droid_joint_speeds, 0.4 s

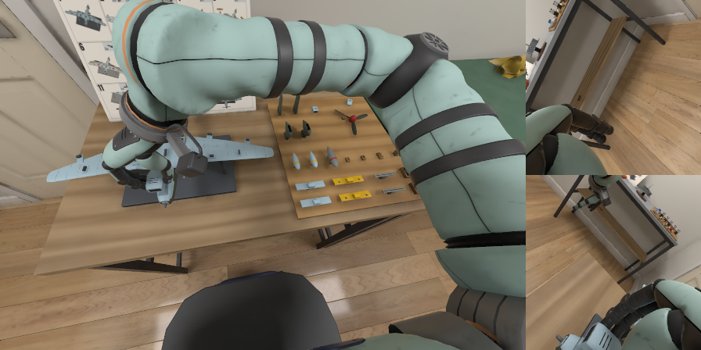R joints 107 33 -62 111 110 -75 36, 376 123 954, 0 0 -100, 2 100 0, 21, tips 13 21 104, 20 55 106, 6 55 105. L joints -66 56 56 142 78 -105 122, 147 556 814, -21 -1 -98, -15 -99 4, 81, tips 13 10 103, 18 -89 104, 3 -90 105. Torso joints 136. Base. Camera 210 -13 1224, 48 -13 -87, -18 -98 5

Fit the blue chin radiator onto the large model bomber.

[-0.02, -0.01, -0.02, 0.01, -0.04, 0.01, 0.00, 0.92, 0.000, 0.000, 0.000, 0.000, 0.000, 0.000, 0.000, 0.000, 0.000, 0.00, 0.00, 0.00, 0.00, 0.00, 0.00, 0.00, 0.00, 0.000, 0.000, 0.000, 0.000, 0.000, 0.000, 0.000, 0.000, 0.000, 0.000, 0.000, 0.000, 0.000]
